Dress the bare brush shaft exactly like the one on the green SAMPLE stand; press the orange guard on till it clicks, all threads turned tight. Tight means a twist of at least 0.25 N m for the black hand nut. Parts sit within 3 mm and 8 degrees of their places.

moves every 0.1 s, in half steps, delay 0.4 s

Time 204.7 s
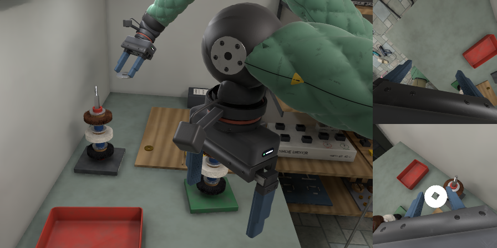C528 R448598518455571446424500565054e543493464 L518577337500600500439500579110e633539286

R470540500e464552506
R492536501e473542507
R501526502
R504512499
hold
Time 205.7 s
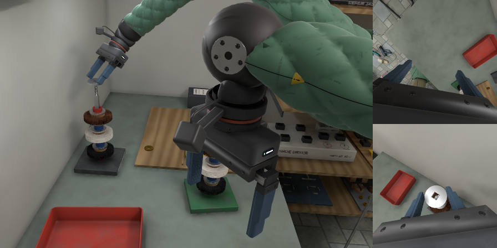C528 R429607518448571452432500574054e535504465 L518577337500600500439500579110e634539285

R504522501
R504528499
R504532499e479536507
R504534499e478536510
R504532501e480536509
R504534501
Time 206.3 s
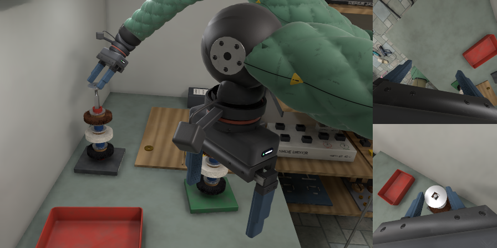C528 R429612518448571453433500574054e534507465 L518577337500600500439500579110e633539286

R504536499
R502538499
R503538501
R504530501
R504518501
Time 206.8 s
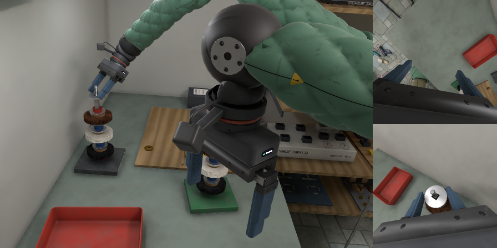C528 R429622518448571453433500574054e531511467 L518577337500600500439500579110e634539286

R504506499
hold
hold
hold
R504498499500500500513
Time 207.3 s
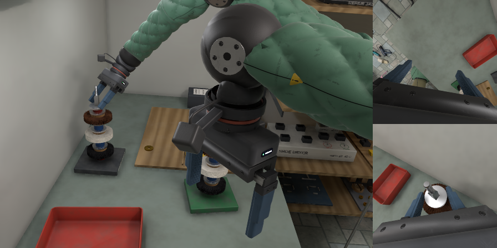C528 R429631518447571453433500574054e528516468 L518577337500600500439500579110e634539286

hold
hold
hold
R505492502
R515478512e498502507
R529462522e503490509
